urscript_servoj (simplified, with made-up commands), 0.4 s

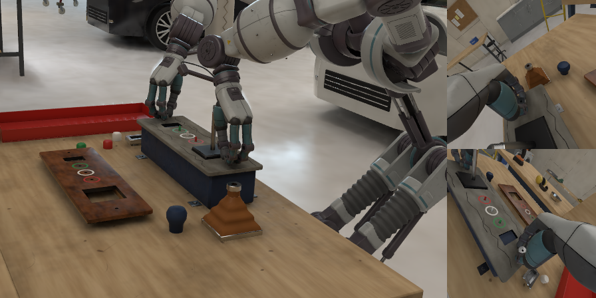R joints 149 40 -122 115 -105 38 -137, 710 -38 123, 1 -1 -100, 76 65 0, 14, tips 22 40 153, 31 75 154, 5 75 154. L joints -19 135 40 115 93 -96 160, 641 358 124, 1 0 -100, 23 -97 0, 15, tips 22 -39 152, 31 -76 154, 6 -74 154. Torso joints 347. Base. Camera 1107 1713 606, -30 -90 -31, -95 30 6
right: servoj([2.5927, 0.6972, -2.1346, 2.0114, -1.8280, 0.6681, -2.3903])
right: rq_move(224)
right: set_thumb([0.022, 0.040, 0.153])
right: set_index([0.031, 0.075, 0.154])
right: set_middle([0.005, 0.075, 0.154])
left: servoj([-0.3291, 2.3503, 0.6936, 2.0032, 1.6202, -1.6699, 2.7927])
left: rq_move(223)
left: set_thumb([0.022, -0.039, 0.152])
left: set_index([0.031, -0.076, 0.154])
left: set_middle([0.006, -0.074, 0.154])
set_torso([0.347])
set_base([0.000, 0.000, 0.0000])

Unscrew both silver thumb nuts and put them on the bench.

right: servoj([2.5801, 0.7149, -2.1302, 1.9734, -1.6382, 0.5950, -2.7209])
right: rq_move(254)
right: set_thumb([0.021, 0.061, 0.146])
right: set_index([0.029, 0.059, 0.149])
right: set_middle([0.006, 0.067, 0.151])
left: servoj([-0.3535, 2.3770, 0.7039, 1.9365, 1.7273, -1.7054, 2.9014])
left: rq_move(255)
left: set_thumb([0.026, -0.059, 0.146])
left: set_index([0.030, -0.063, 0.150])
left: set_middle([0.006, -0.067, 0.152])
set_base([0.000, 0.000, -0.0002])
